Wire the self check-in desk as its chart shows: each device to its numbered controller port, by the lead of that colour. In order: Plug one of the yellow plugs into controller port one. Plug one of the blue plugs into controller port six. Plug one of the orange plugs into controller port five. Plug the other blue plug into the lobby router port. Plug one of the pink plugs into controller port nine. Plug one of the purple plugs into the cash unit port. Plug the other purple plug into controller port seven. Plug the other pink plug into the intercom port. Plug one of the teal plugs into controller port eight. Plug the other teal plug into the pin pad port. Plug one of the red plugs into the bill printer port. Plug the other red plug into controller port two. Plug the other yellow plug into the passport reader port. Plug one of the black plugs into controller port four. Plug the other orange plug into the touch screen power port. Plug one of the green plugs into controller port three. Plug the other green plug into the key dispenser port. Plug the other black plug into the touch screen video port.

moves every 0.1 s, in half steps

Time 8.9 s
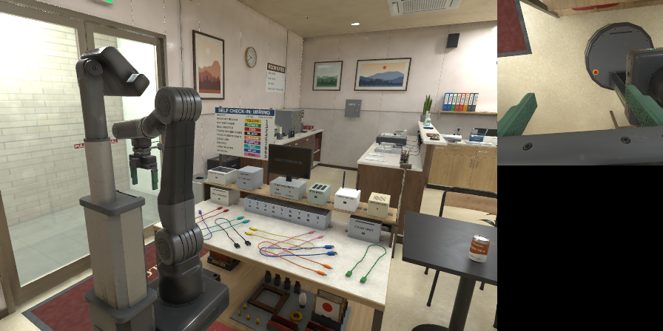C514 R398593514500600500586500449110e454509445

R502500499
B502495500
B508483500
R506498501 B514469500
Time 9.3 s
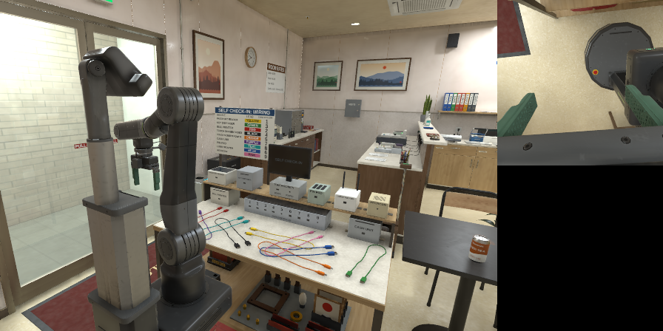C514 R402593513500600500586500449110e457509444

B518460500
B519459500
B515467500
B508482500
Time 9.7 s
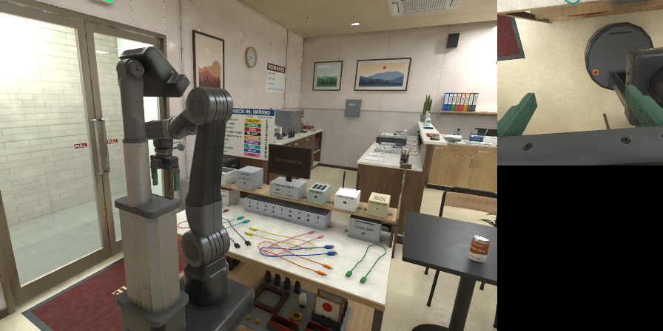C514 R421592511499600500586501449110e475509442

hold
hold
hold
hold
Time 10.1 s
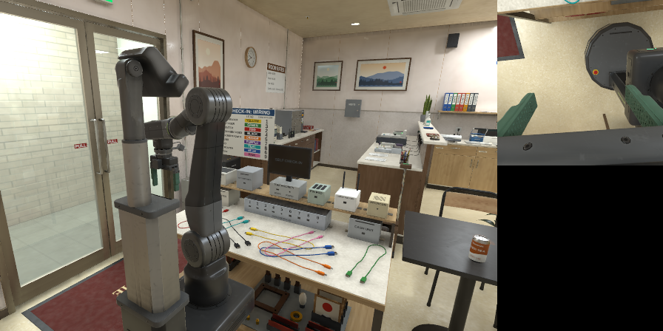C514 R420593512500600500586500449110e476509442

hold
hold
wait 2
R502508499e500508500
R502520499e500522500
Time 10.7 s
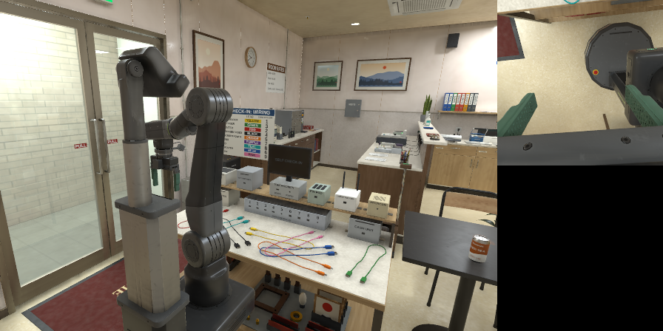C514 R420593511500600500586500449110e476509442

R501534502e500536500
R501544502e498542501
R502554499e497542502
R502550499e498540501
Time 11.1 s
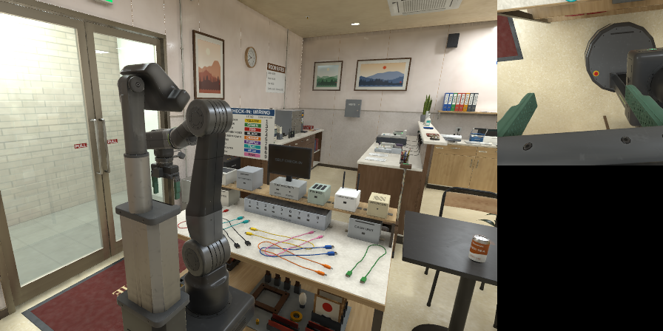C514 R420603511500600500586500449110e476517443

R503542500e500540500
R503538500e500540500
R502538499e500540500
R502538499e500540500
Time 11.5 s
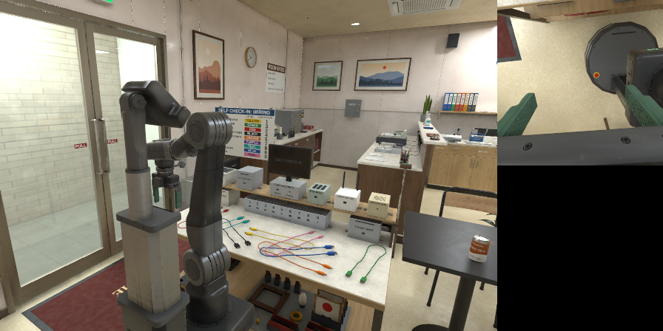C514 R420612511500600500586500449110e476526443

R500538500e500540500
R501536502e500540500
R503540500e500540500
R502540499e502540499
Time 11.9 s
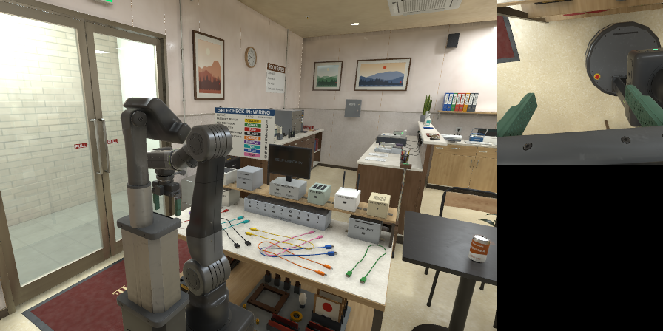C514 R420620512500600500586500449110e476535443

R502538499e502542499
R500528500e503542498
R503516500e503530498
R502506499
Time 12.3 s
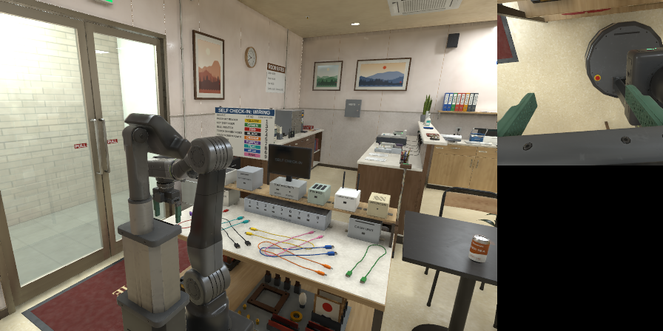C514 R420627511500600500586500449110e476543442

hold
hold
hold
hold
R501500502 E503494
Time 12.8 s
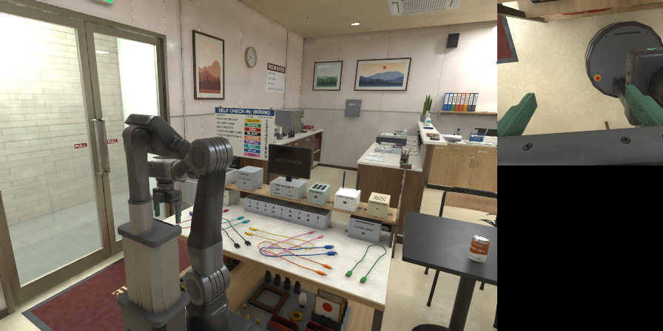C514 R420627511500600500586500449110e476543442

E510474
E519452
E524440
E520451
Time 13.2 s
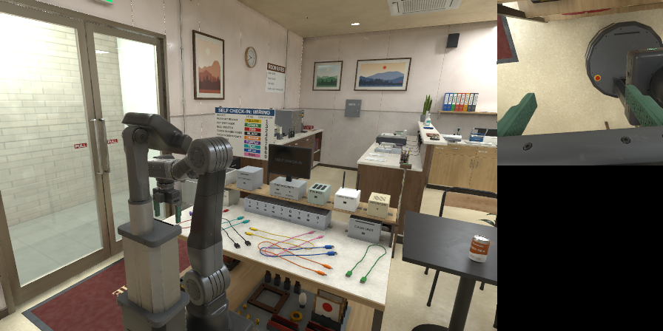C514 R420627512500600500586500449110e476543442

hold
hold
hold
hold
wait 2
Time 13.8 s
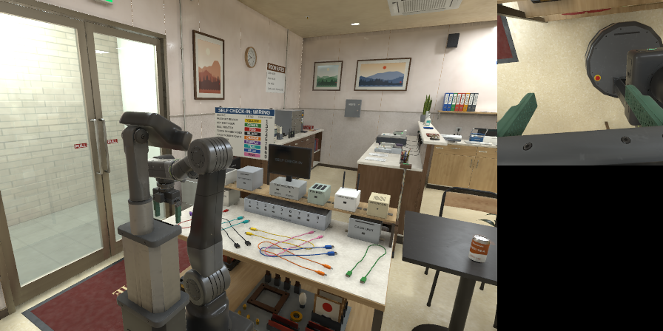C514 R420627512500600500586500449110e476543442

R521504525502500499491
R543510549503500498478
R558514568505500497500
R565514575505500497466
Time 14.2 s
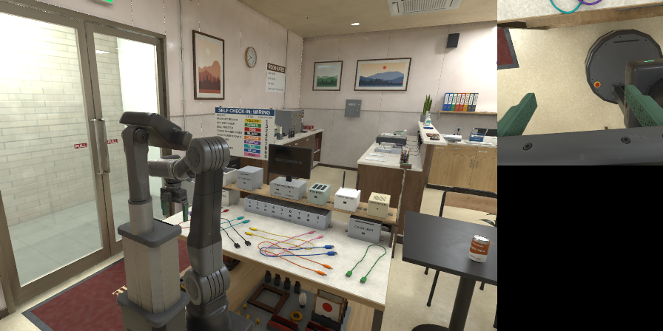C514 R428629520501600502586500449110e473543444

R572514578507500496500
R575514576507498496476
R578516573507498496500
R581516571509500495491
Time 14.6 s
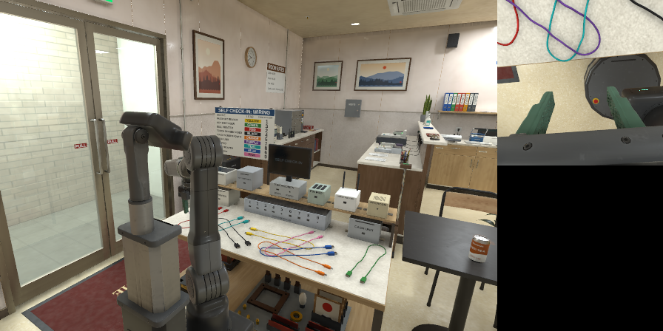C514 R443632537503600506587500450065e469543451

R583514567509500495500
R588514562509500495492
R591516556509500495500
R593516552506500494494
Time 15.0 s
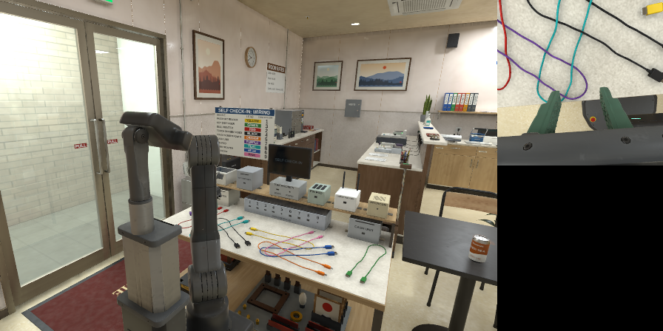C514 R462635551506599512587501450048e467544458

R596514548506498494500
R598514544509498495496
R600514536509500495500
R600512532507500496497
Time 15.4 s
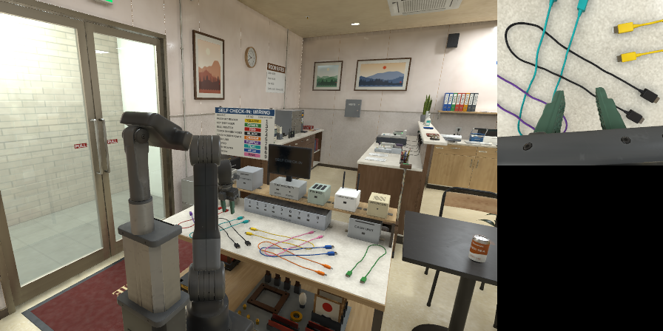C514 R482639560509598516587501451038e469545466

R601512526507500496500
R604512522507500496500
R605514517506500494500
R605512513506500494500
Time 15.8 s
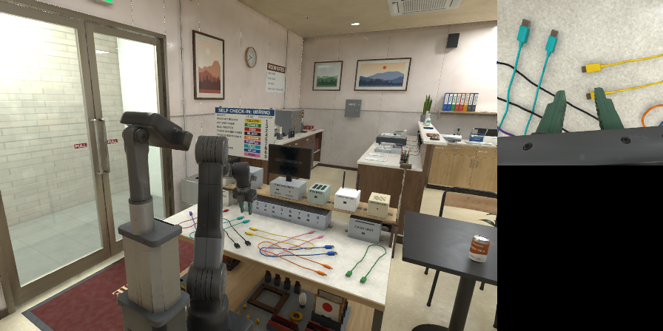C514 R505642566511597520587501451035e474546473

R606512510507500496500
R605512508507500496500
R602512507504500495500
R596510506504500495500
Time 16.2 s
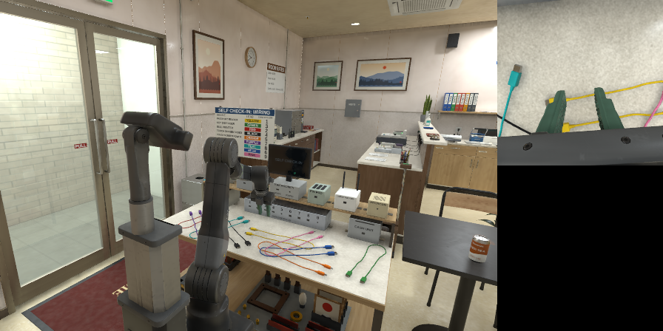C514 R527645568513596524587500451035e481548480

R579508504505500497500
R557506502
R531500501
R509498499501500497500
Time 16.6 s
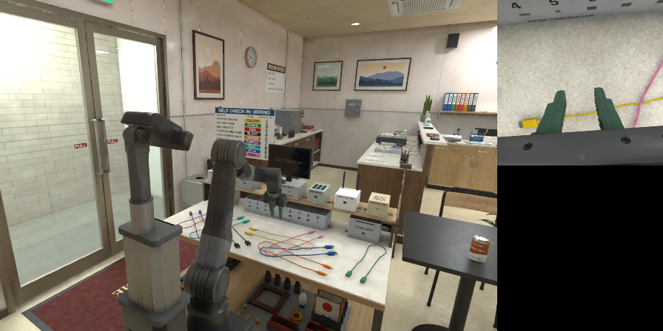C514 R540646569514595526587501451035e486550483

hold
hold
R499500498
hold
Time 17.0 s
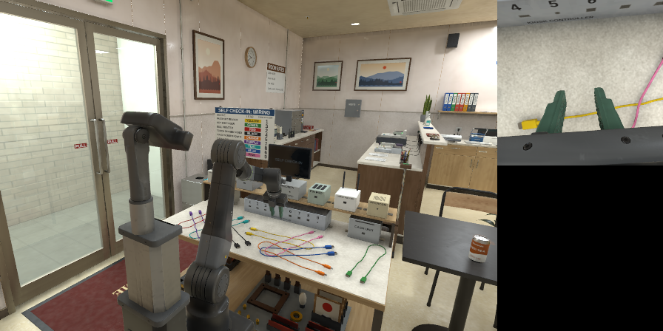C514 R540646569515595527587500451035e486550483

hold
R498498497
hold
hold
hold
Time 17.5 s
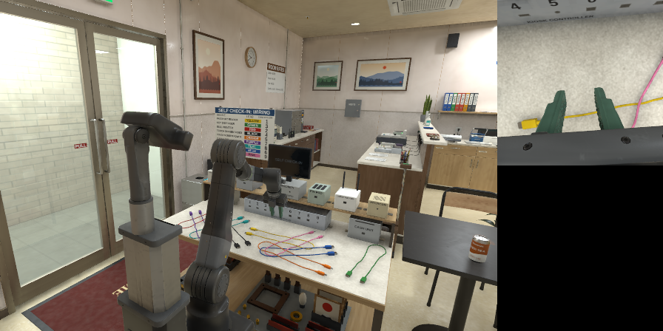C514 R540646569515595527587500451035e486550483

R494500497503490501500
R487502494506480499500
R482502492507472496500
R476504491507466496497
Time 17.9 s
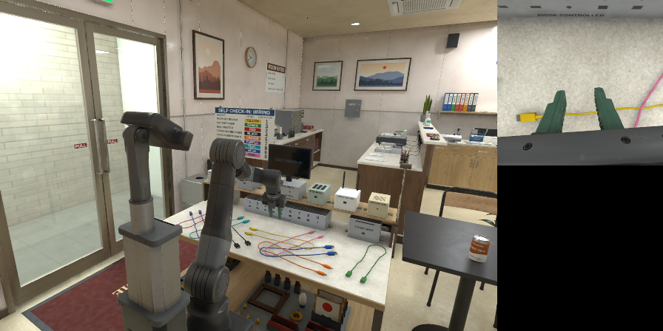C514 R538647568513594531593500463035e485549481

R476504491508464498500
R476504491509464499500
R475504489509464499500
R475504489509464499500
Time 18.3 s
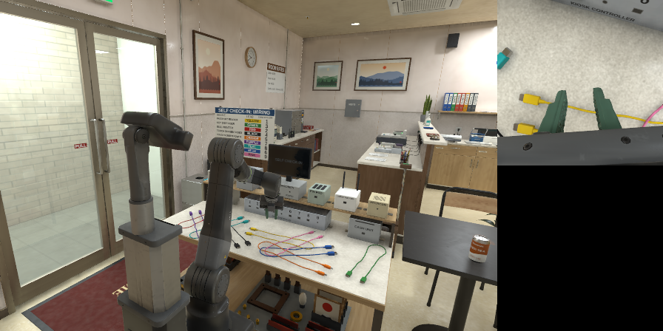C514 R533648566504592540599500489032e484548477

R475504489509464499500
R473504490508462502500
R473504490508462502500
R475504489508464502500
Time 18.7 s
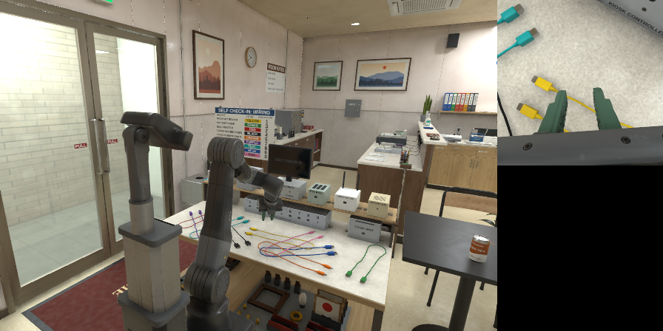C514 R527649564492589545599500517032e484547474

R474504487508464502500
R474504487509464504497
R472504488508462505500
R472504488508462505500
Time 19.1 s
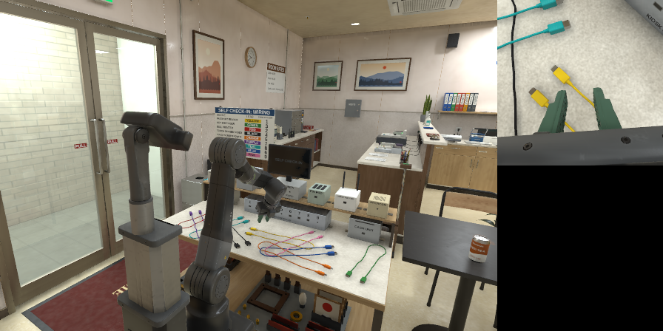C514 R521650562478586546590500543032e486548474

R474504487508464505500
R474504487508464505500
R473504486508464505500
R473504486506464506500
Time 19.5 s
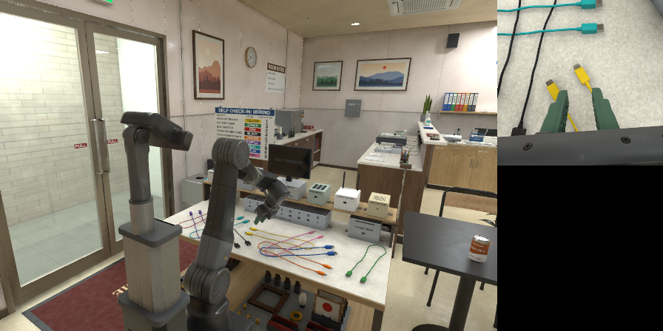C514 R516651559463582543575500566029e488548476

R473504486506464506500
R473504486506464506500
R475504485505464509500
R477504485504468507500
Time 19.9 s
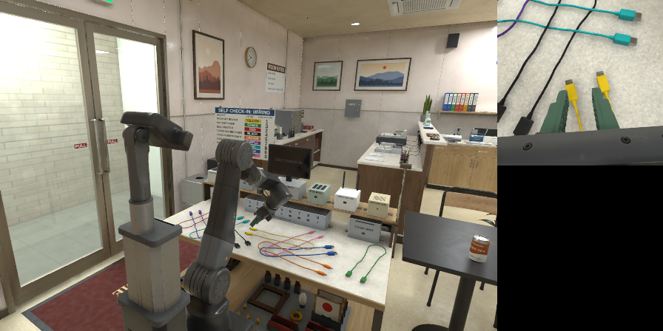C514 R510652556448578534555500584029e491550480

R484502489503476505500
R488500491502484503500
R492500495501492502500
hold
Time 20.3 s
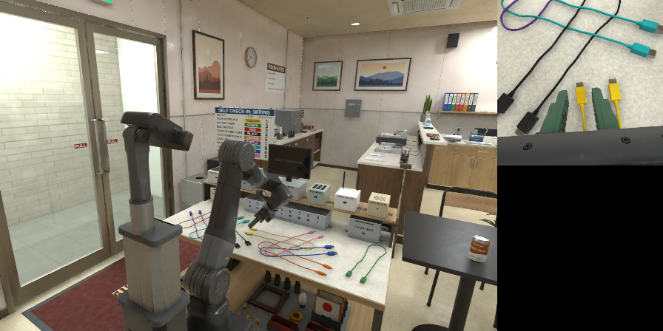C514 R508653555442577528543500590029e493551482

hold
hold
R494516501500498500500
R487532505500496500500
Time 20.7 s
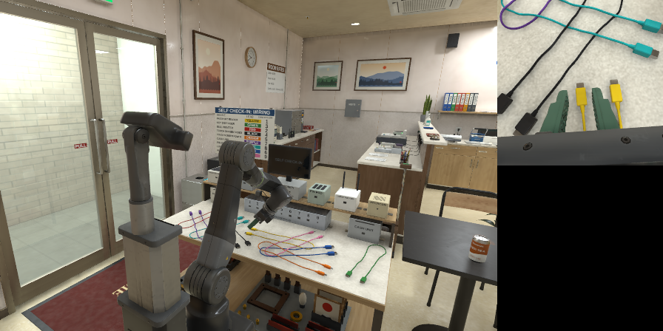C514 R507655555442577527542500591029e493551483

R487538505500496500500
R489536502500496500500
R493532500
R497526499
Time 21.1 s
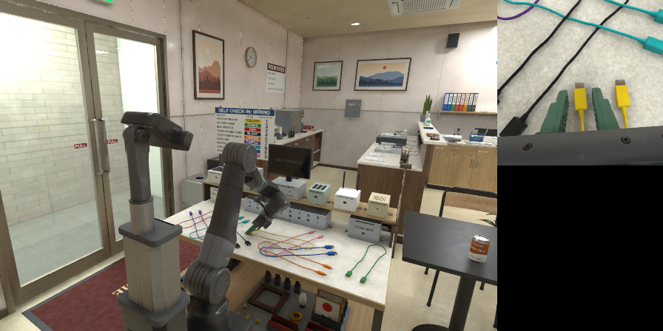C514 R505663556441576526540500592029e495554488

R499514498
hold
hold
R499498498500500500471
hold
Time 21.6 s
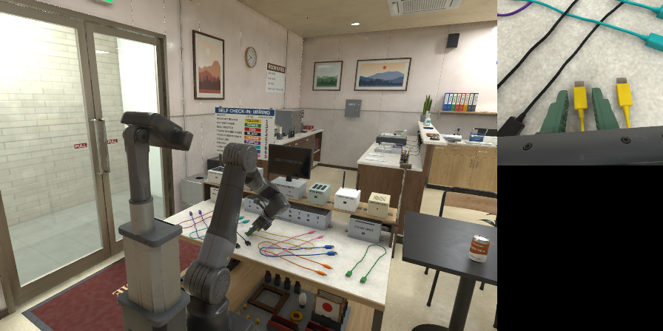C514 R505664556441576526540500592029e496555489

hold
hold
hold
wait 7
R502464499
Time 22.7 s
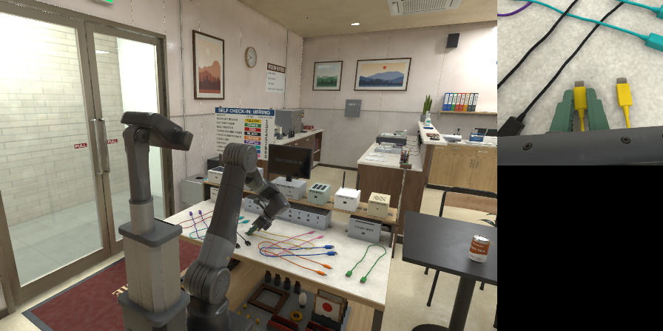C514 R505664556441576526540500592014e496555489

R502430499500502500500
R501406497500510500500
R501400497500516500500
R505398497500526500500
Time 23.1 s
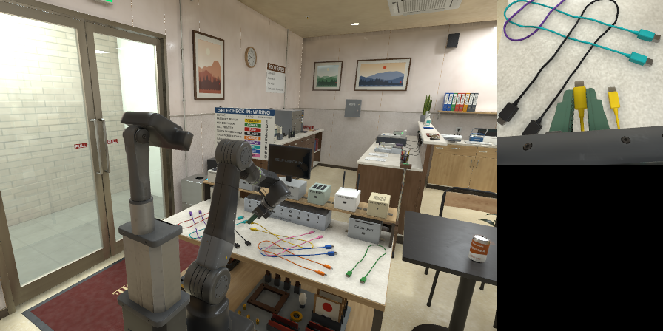C514 R505646556443577530546500589014e489549478

R507402496500534500500
R507406496500536500500
R509410495500538500500
R511412496501538502500
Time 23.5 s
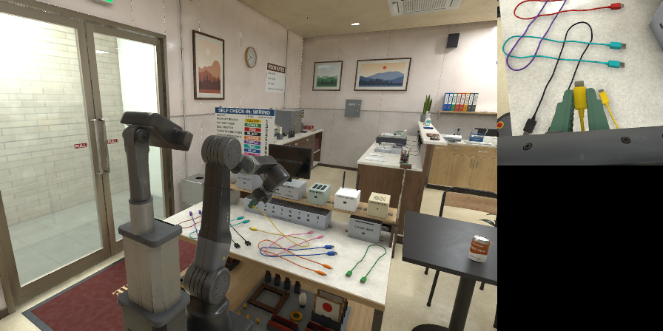C514 R507626555453577543568500573014e480544463

R515410494503538501500
R523406489504538502500
R532402483506538503500
R543402479509536504500
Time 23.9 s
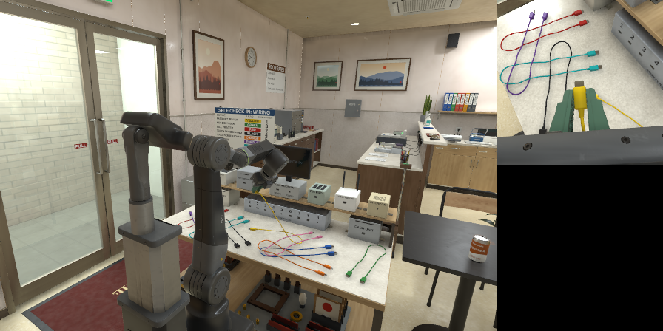C514 R512606553466575557586500551014e473543449

R547402477510534506500
R550400475512534505500
R552400474512536505500
R552400474514536504500
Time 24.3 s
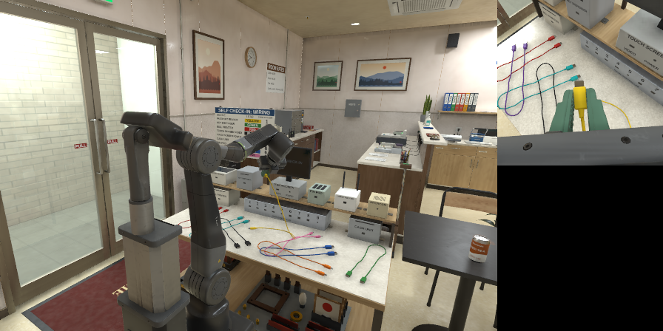C514 R523584547480568571596500526014e467543442

R550402475513534502500
R552402474512534500500
R554402473513534499500
R554400473513534499500
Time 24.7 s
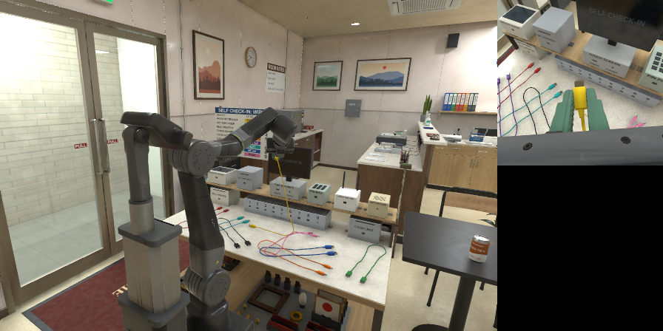C514 R535562542499561579600500501014e463543438

R554400473513536499500
R553400471513536499500
R551402472514534496500
R553402471513534495500
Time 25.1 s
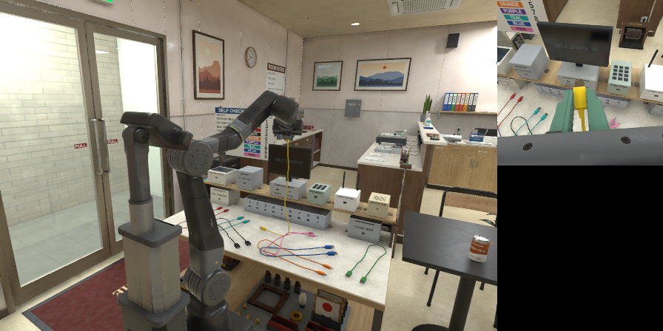C514 R546541535521553582597500475014e462544438

R554400470513536495500
R554400470511536496500
R554400470510534494500
R554400470512534493500
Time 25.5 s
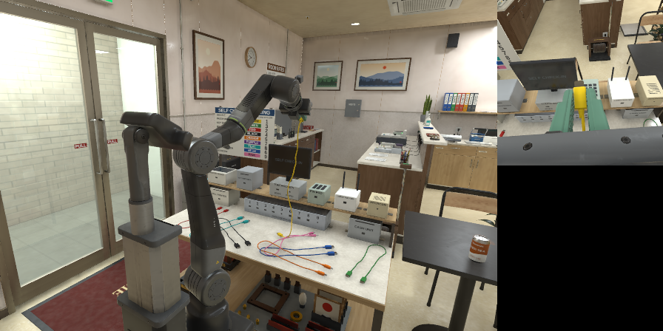C514 R558519529544545578587500451014e466543442

R550400471513534490500
R536396479512534488500
R516396491510528489500
R475414517509514492500
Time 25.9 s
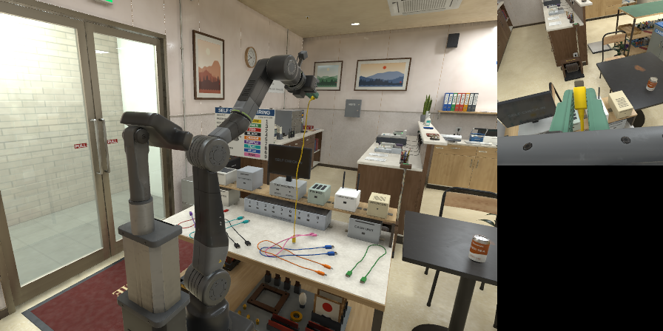C514 R566497524564535569573500432014e474543450

R437438542506500494500
R411466557504490495500
R402488562502482499500
R399498562500476500500
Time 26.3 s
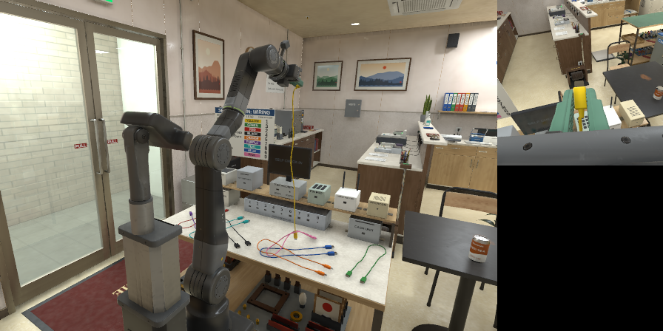C514 R549488535561531573576500435014e474543453

R400502563500476500500
R400502563500476500500
R399502564500476500500
R400502563500476500500
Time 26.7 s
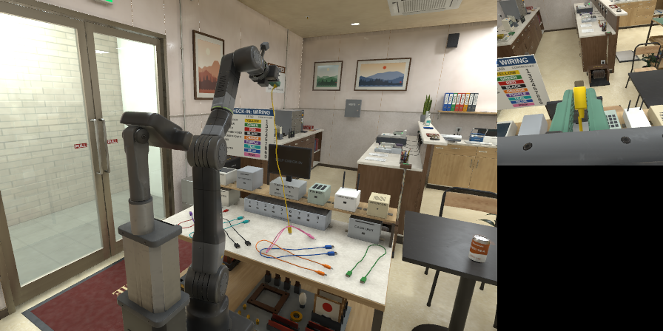C514 R528488548549531582586500449014e472543452

R400504563500476500500
R400504563500476500500
R399506564500476500500
R399512562498476501500
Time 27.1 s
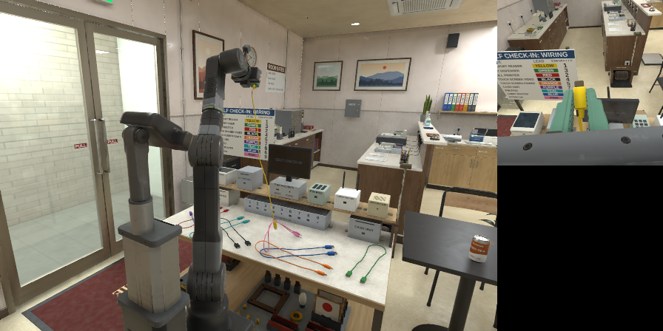C514 R506489562534531589593500464014e471543456

R403522560497476502500
R410540555495478503500
R416558550492482502500
R427574541489484502500
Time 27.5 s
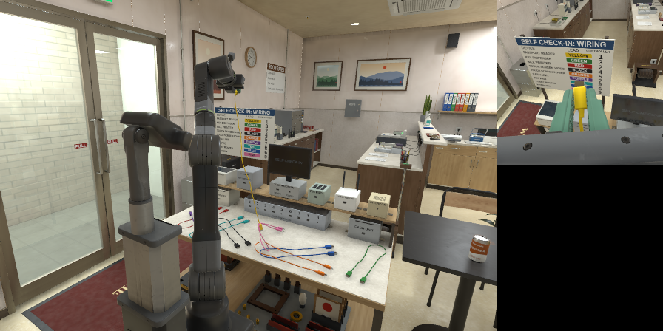C514 R486497574521535591598500478014e469543458

R438588532488486503500
R451598524488490503500
R460604519486492504500
R465608516483492503500
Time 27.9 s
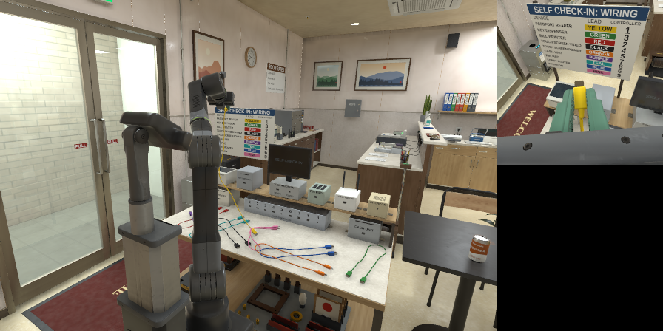C514 R475518580513543589599500486014e470543452

R467608515483494503500
R467608515485494502500
R467608515485494502500
R467606515485494502500
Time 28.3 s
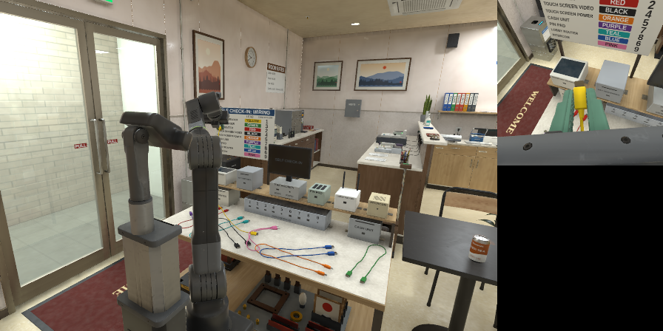C514 R467541584508554584600500490014e470543449

R465606516484494500500
R465608516484494500500
R467608515485494502500
R469606514485494502500
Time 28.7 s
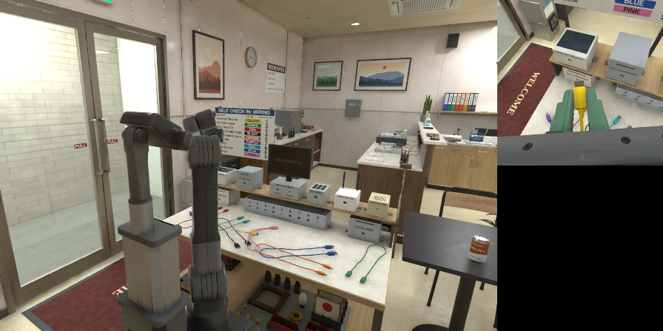C514 R460565587504563578600500495014e469543452

R470606516484494500500
R475608517484498500500
R486608515487500501500
R502608515489504502500
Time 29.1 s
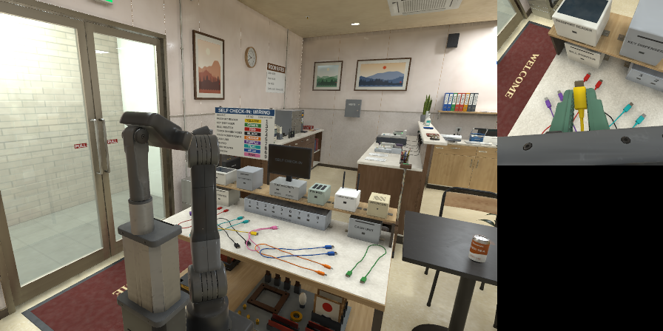C514 R454589591502571570600500497014e467544459

R519606517489508502500
R536602518491514501500
R551596516494518501500
R566588514497522502500
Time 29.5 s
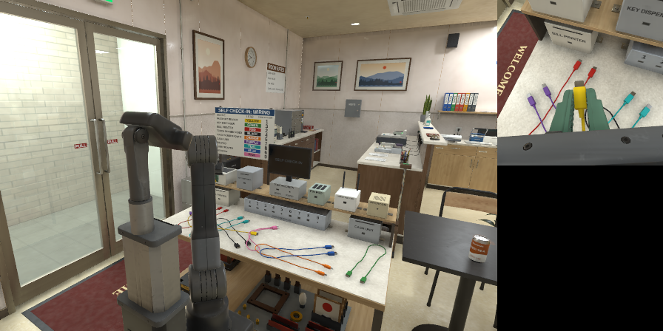C514 R461611595508576565599500487014e465545469

R576582515500526500500
R579578516499526498500
R580578513499526498500
R582578512500528500500
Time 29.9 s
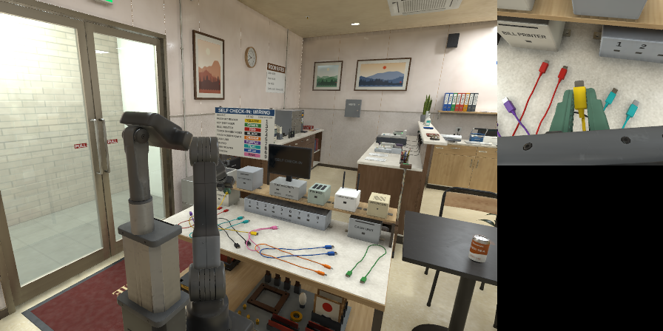C514 R478629599520577561595500469014e466548479

R581576515500526500500
R572572520500522500500
R563566524500518500500
R548556530500512500500
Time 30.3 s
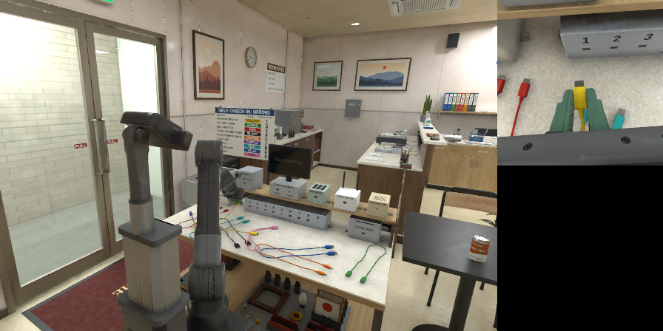C514 R493645604530577556588500453014e468553493

R535548535
R526540533502502499500
R519532528
R512516516
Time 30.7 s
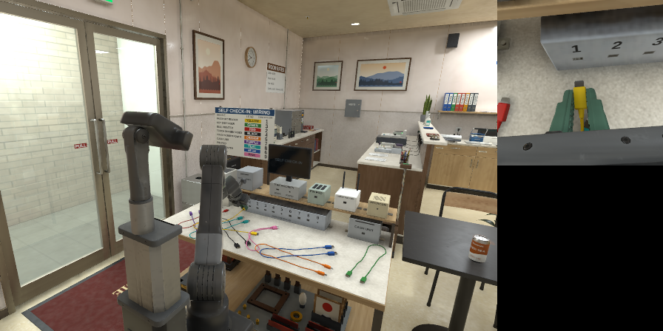C514 R499655611532577556587500451014e470559504

hold
hold
hold
R505498509
